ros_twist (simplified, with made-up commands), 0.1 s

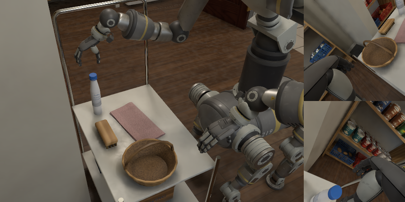R 657 -344 722, 0 0 -100, 97 -25 0, 60, tips 13 3 105, 18 76 106, 3 76 105, -10 76 102, -22 75 92. L 430 215 677, 0 0 -100, -97 26 0, 81, tips 13 10 103, 18 -89 104, 3 -90 105, -11 -90 102, -24 -88 86. Camera 902 669 1366, -36 -68 -64, -89 46 2

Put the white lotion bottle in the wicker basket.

right_twist: {linear: {x: -0.001, y: 0.001, z: -0.010}, angular: {x: 0.00, y: 0.00, z: 0.00}}
right_gripper: {position: 0.060}
right_thumb: {thumb_x: 0.000, thumb_y: 0.000, thumb_z: 0.000}
right_index: {index_x: 0.000, index_y: 0.000, index_z: 0.000}
right_middle: {middle_x: 0.000, middle_y: 0.000, middle_z: 0.000}
right_ring: {ring_x: 0.000, ring_y: 0.000, ring_z: 0.000}
right_little: {little_x: 0.000, little_y: 0.000, little_z: 0.000}
left_twist: {linear: {x: 0.000, y: 0.000, z: 0.000}, angular: {x: 0.00, y: 0.00, z: 0.00}}
left_gripper: {position: 0.081}
left_thumb: {thumb_x: 0.000, thumb_y: 0.000, thumb_z: 0.000}
left_index: {index_x: 0.000, index_y: 0.000, index_z: 0.000}
left_middle: {middle_x: 0.000, middle_y: 0.000, middle_z: 0.000}
left_ring: {ring_x: 0.000, ring_y: 0.000, ring_z: 0.000}
left_little: {little_x: 0.000, little_y: 0.000, little_z: 0.000}
